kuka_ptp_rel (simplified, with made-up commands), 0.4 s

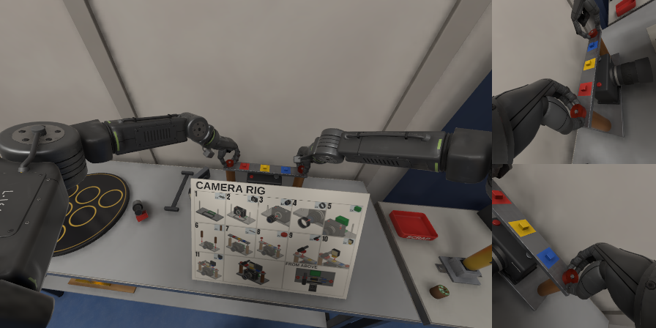R joints 100 31 -122 88 62 -41 66, 625 -127 949, 1 0 -100, 98 18 1, 19, tips 7 23 104, 20 54 105, 4 56 105, -9 36 47, -18 35 43. L joints 91 35 -108 75 106 -37 -18, 628 123 950, 1 0 -100, -63 78 0, 20, tips 12 -24 104, 20 -57 105, 5 -56 105, -8 -35 47, -18 -35 43. Torso joints 755. Base. Camera 136 10 1429, 71 8 -70, 11 -99 0

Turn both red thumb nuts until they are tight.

R: PTP_REL {A1 0.41, A2 1.19, A3 -0.78, A4 -1.30, A5 7.22, A6 6.47, A7 -14.78}
R: GRIP(22.5)
R: SET_thumb({thumb_x -12.6, thumb_y -28.3, thumb_z 11.1})
R: SET_index({index_x 2.2, index_y 14.8, index_z 5.0})
R: SET_middle({middle_x 0.1, middle_y 15.2, middle_z 6.1})
R: SET_ring({ring_x 1.4, ring_y -1.4, ring_z 0.0})
L: PTP_REL {A1 5.37, A2 -0.70, A3 -8.28, A4 4.53, A5 -8.59, A6 5.71, A7 20.70}
L: GRIP(23.9)
L: SET_thumb({thumb_x -0.6, thumb_y 27.6, thumb_z 10.0})
L: SET_index({index_x 1.3, index_y -15.7, index_z 3.9})
L: SET_middle({middle_x -0.6, middle_y -12.6, middle_z 3.7})
L: SET_ring({ring_x 0.1, ring_y 1.7, ring_z -0.1})
